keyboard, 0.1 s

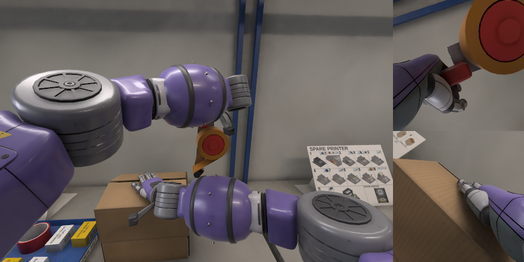R -160 369 449, -22 90 37, -45 -43 78, 29, tips 55 105 73, 27 145 94, 5 153 102, -17 145 97. L -29 87 533, -85 33 41, -44 -3 -90, 0, tips 15 -34 124, 18 -35 94, 6 -37 67, -10 -35 61. Base. Head 8 14. Camera 548, 0 25 97, 100 0 0

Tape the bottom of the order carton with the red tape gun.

R> f7 thumb 0 -1 1
